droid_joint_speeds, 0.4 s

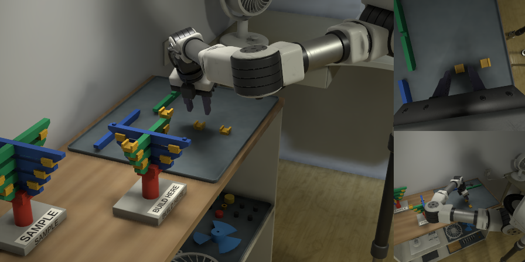R joints -40 88 101 111 80 65 46, 649 -200 70, -15 -34 -93, -92 39 1, 40. Torso joints 678. Base. Camera 647 1374 814, 0 -89 -46, -100 -1 1

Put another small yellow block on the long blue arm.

[0.04, -0.07, 0.09, -0.04, 0.09, -0.07, -0.01, 0.64, 0.000, 0.000, 0.000, 0.000]
